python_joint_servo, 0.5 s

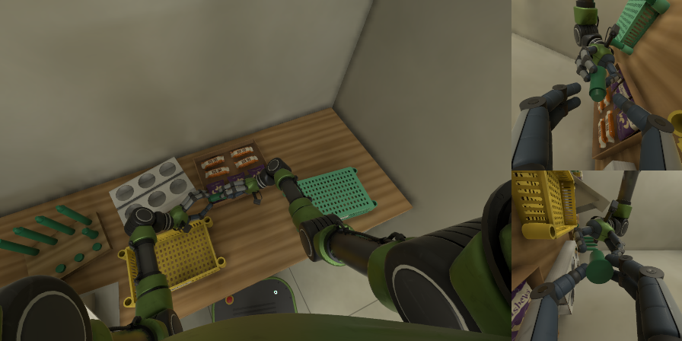R joints -8 17 52 55 -78 -116, 482 63 159, -23 97 5, -9 -8 99, 20, tips 0 -18 144, 12 20 146, -12 19 146. L joints 19 -9 90 46 -88 -73, 464 124 165, 50 -86 -12, -35 -7 -93, 46, tips 0 32 145, 12 -31 147, -12 -31 147. Torso joints 783. Base. Camera 100 -9 973, 50 -7 -86, -14 -99 0
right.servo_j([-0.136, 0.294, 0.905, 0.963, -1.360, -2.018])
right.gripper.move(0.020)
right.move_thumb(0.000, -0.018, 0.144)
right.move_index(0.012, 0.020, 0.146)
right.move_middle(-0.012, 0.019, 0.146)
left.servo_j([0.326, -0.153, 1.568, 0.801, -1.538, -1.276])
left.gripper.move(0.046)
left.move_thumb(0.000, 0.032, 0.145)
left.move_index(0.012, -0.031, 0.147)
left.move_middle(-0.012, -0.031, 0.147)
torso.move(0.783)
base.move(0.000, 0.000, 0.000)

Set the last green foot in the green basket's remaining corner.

right.servo_j([0.122, 0.292, 1.081, 0.700, -1.538, -2.165])
right.gripper.move(0.005)
right.move_thumb(0.000, 0.003, 0.135)
right.move_index(0.012, 0.001, 0.139)
right.move_middle(-0.012, 0.002, 0.140)
left.servo_j([0.535, -0.092, 1.682, 0.473, -1.765, -1.345])
